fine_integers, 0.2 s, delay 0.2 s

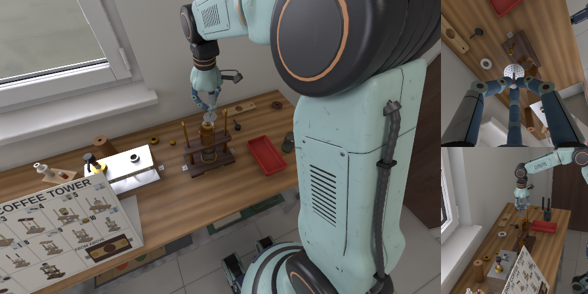R 491 28 280, 0 -2 -100, -47 88 -2, 8, tips 0 -13 146, 9 6 145, -10 6 146. Base. Camera 40 181 713, 53 -23 -81, -40 -92 0
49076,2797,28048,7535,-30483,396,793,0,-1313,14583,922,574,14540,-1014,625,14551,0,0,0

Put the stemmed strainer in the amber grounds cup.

46403,5395,27058,8025,-30291,317,0,0,-543,14205,52,55,14055,-119,125,14046,2,5,0
